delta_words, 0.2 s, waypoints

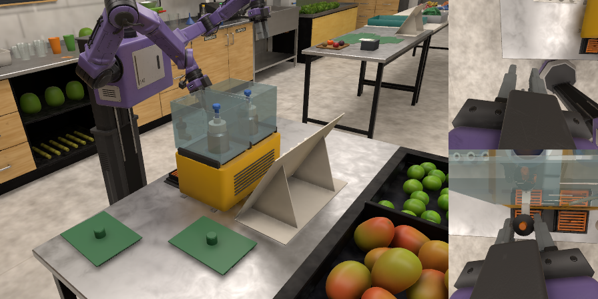R -72 487 1340, 43 87 -23, -47 0 -89, 37. L 170 291 1728, 19 96 -22, -75 0 -66, 26. Base. Camera 718, -2 45 89, 100 4 0

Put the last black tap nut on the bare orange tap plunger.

R right 2 down 1 cw 31 close 10 L right 1 down 1 tipaway 0 B500500500
